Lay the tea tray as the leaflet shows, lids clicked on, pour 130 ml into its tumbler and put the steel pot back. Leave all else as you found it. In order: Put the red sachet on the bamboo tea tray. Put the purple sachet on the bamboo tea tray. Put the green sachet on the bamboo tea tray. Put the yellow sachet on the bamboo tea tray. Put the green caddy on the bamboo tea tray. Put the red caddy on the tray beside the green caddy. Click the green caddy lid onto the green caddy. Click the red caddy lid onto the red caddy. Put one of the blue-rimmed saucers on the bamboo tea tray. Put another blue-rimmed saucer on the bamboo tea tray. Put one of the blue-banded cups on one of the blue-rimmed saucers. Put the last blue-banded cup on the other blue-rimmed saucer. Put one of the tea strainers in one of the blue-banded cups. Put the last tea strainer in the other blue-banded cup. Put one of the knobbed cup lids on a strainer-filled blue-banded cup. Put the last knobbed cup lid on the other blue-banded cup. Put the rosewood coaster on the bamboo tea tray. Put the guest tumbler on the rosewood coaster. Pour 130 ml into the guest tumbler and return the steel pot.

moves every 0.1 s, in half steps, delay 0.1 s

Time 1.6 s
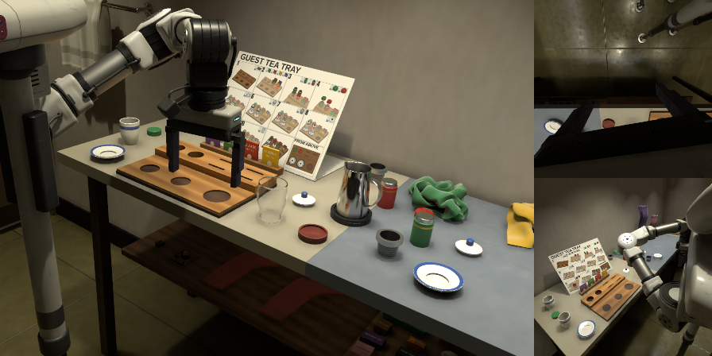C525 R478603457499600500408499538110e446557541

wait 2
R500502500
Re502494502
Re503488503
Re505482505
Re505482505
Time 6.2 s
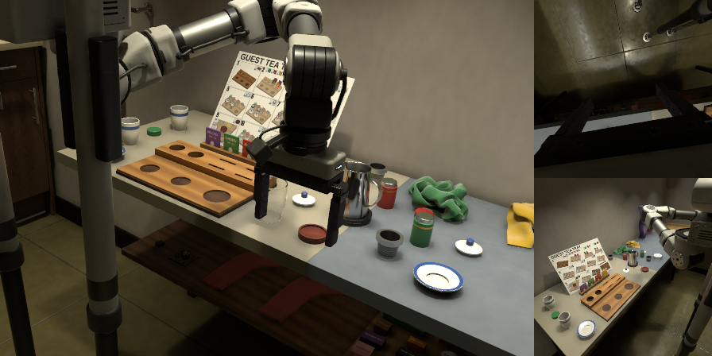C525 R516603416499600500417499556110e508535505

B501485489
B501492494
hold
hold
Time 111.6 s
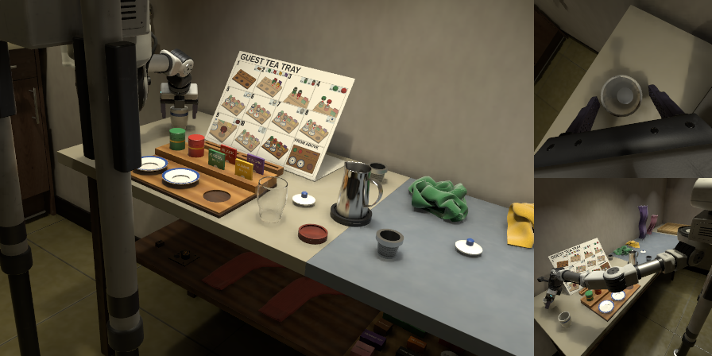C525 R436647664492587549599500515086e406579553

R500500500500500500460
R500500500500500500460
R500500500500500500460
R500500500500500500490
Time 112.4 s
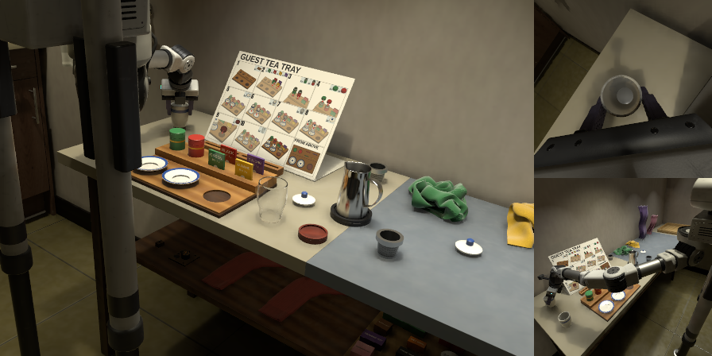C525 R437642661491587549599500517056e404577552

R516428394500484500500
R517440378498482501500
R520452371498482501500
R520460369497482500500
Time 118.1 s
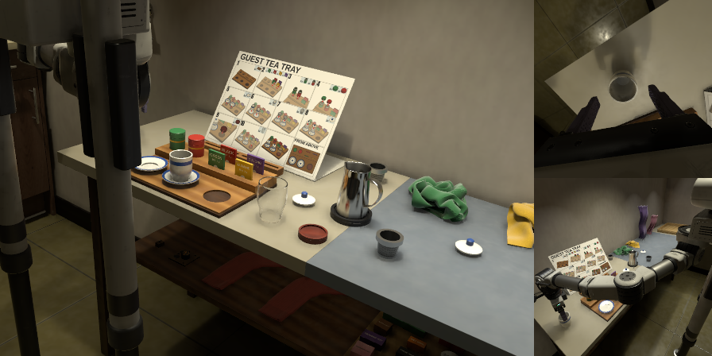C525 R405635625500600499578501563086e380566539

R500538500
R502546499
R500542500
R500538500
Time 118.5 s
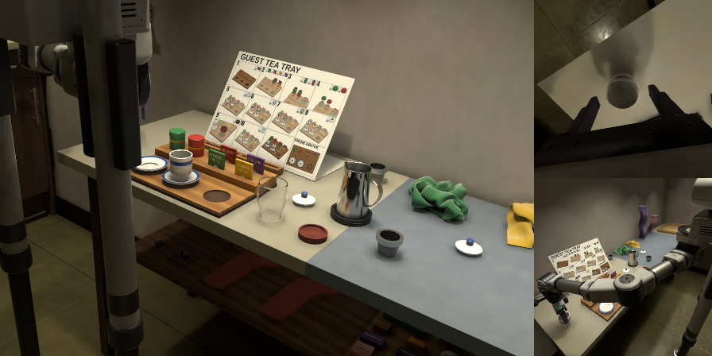C525 R405641625499600499578501563086e380569539

R500534500e503526500
R502522499
hold
hold
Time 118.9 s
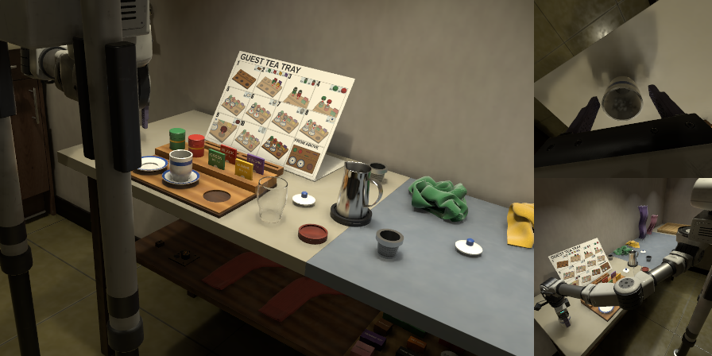C525 R405647625499600499578501563086e381574540

hold
hold
R500500500500500500460
R500500500500500500460
R500500500500500500460
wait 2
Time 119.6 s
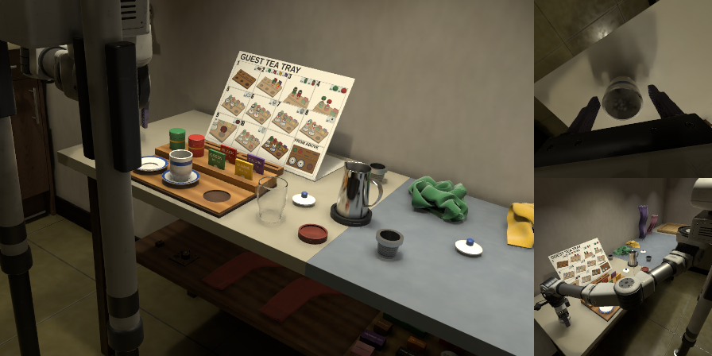C525 R405647625499600499578501563078e381574540

R500500500500500500460
R500500500500500500460
R500500500500500500490
R502490493500500500490
R510474480500500500490
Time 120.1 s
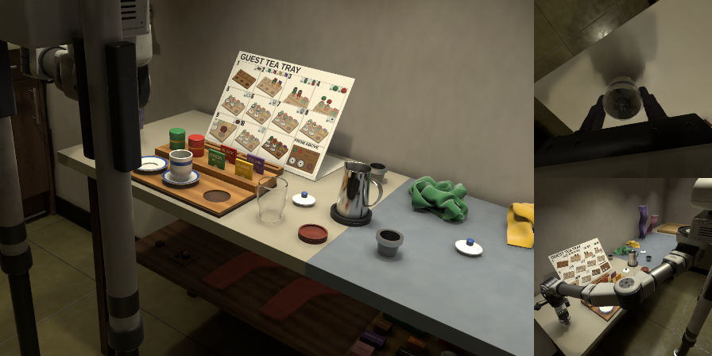C525 R405647625499600499578501563056e381574540

R521462455
R534460425
R545466402
R552470392
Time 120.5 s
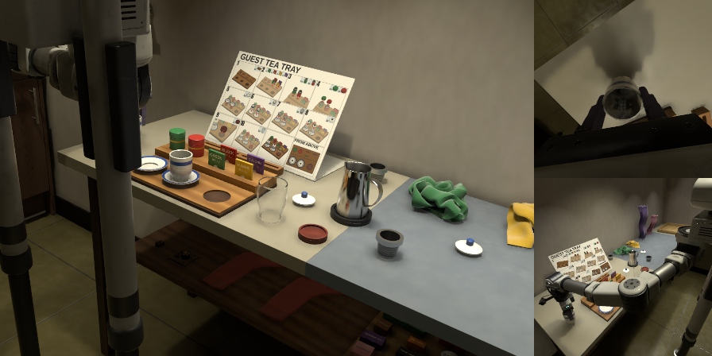C525 R409641617499600500578501563056e374570534

R556478387
R555484385
R553490387
R553498389
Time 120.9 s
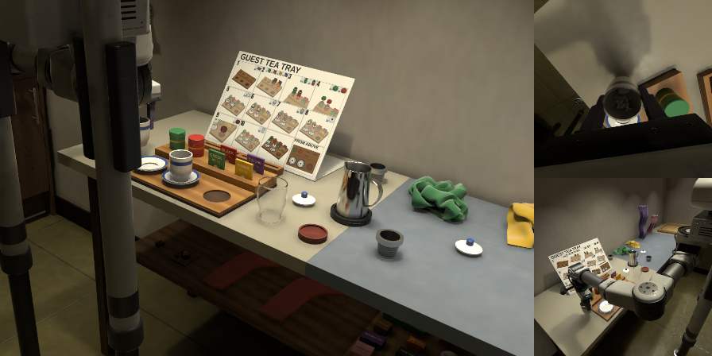C525 R420636595500600500578500563056e365566524

R546506404
R536518427
R522518456
Re495518494
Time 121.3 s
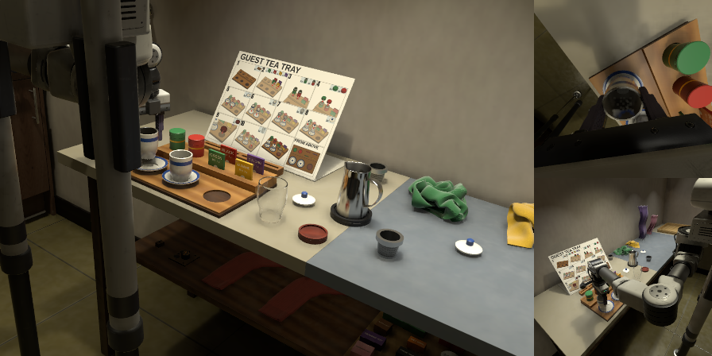C525 R429636576500600500578500563056e361565518

R502502496
hold
hold
R500508500
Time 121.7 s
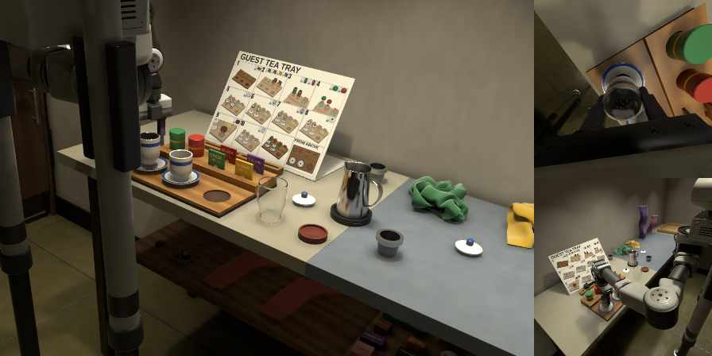C525 R430638573500600499578500563056e360568517

R502516499
R502522499
R500522500
R500514500
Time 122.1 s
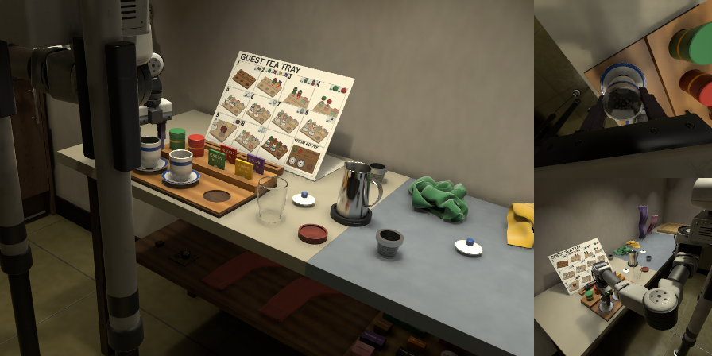C525 R430641573500600499578500563056e360569518

hold
hold
R500504500500500500528
hold
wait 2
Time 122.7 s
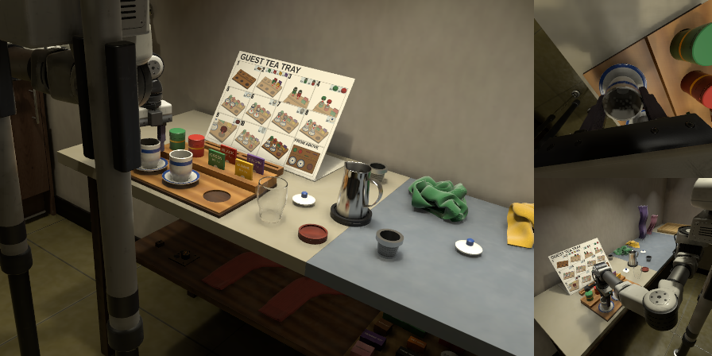C525 R430642573500600500578500563056e360570518

hold
hold
R500492500
R500478500
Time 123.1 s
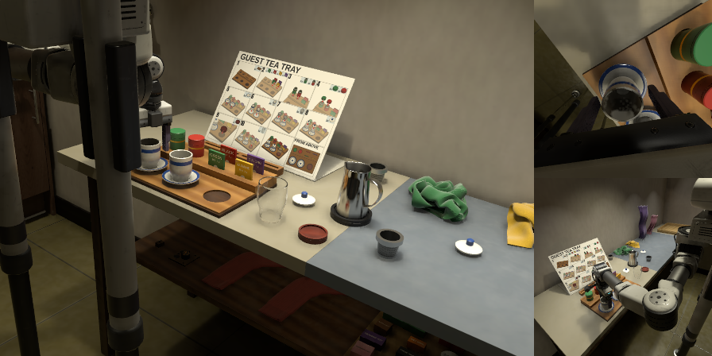C525 R430642573500600500578500563084e360570518

R500464500
R500458500
R512456493500502500500
R535456480500506500500
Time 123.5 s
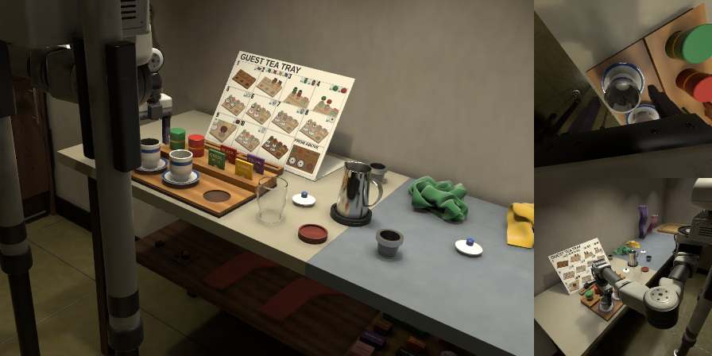C525 R430636573500600500578500563084e360567517

R566462461500510500500
R596470445500514500500
R613480434500518500500
R621486431500520500500
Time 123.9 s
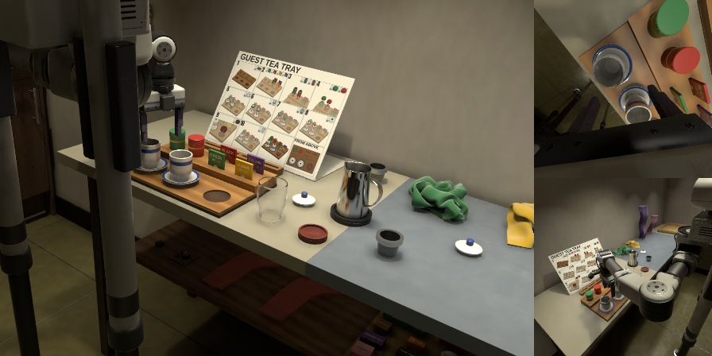C525 R442629567500600500582500558084e364562522

R621492431499520498500
R621496428497520500500e584504580
R619498430497518500500e599508581
R621498428500518500500e610508578
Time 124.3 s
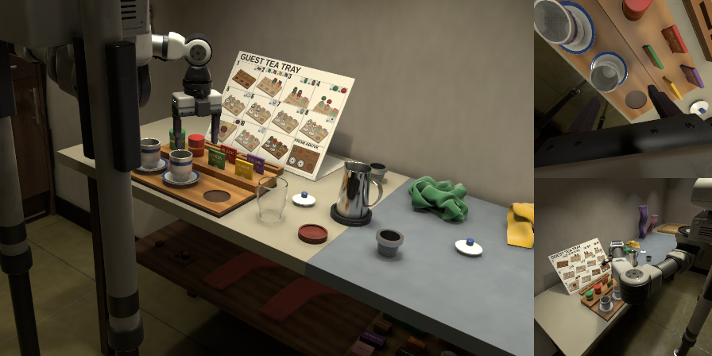C525 R466626553500600500589500546084e377561537

R621500431502518499500
R621504428499520498500
R621500431499520498500
R619504430499520498500
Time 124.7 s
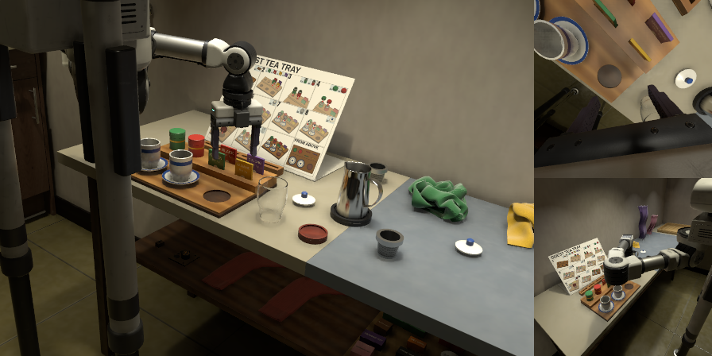C525 R491626538500600500594500534084e401562552

R621506431500518500500e651514533
R622508430500518500500
R621510428499518498500
R619512430499520498500
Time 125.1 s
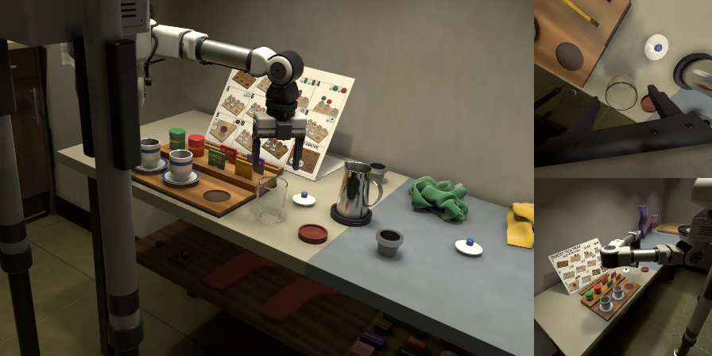C525 R515627524499600499598501521084e432563559

R619510432499520498500
R621512431502518499500
R621516431502518499500
R621518431499520498500
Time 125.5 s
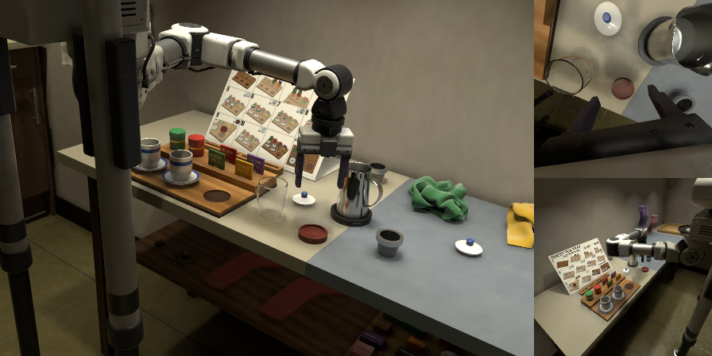C525 R539630510499600499600501508084e461565556

R619524432499520498500e621520441
R617528434500518497500e615522433
R602534443500516497500e594524436
R575536460500512497500e568520447
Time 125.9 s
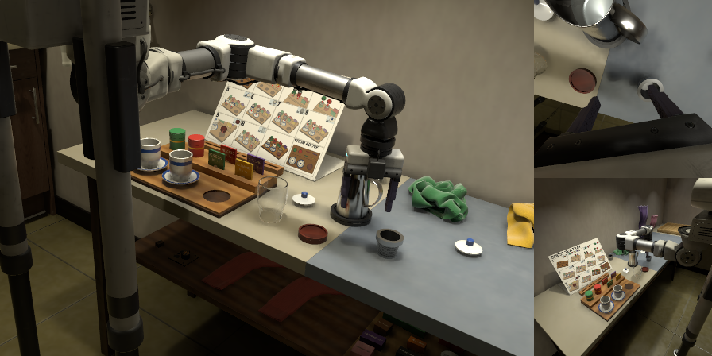C525 R562635496498600500600502495084e487568544

R543532478e536516468
hold
R506504501
R500500503500500500500
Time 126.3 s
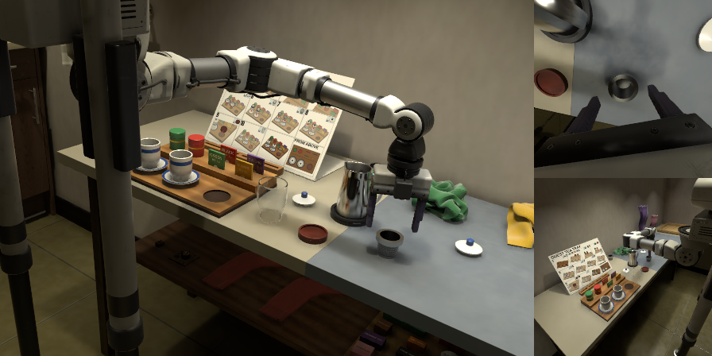C525 R573641490499600500599501489084e496572536

hold
hold
R501516502
R501530502
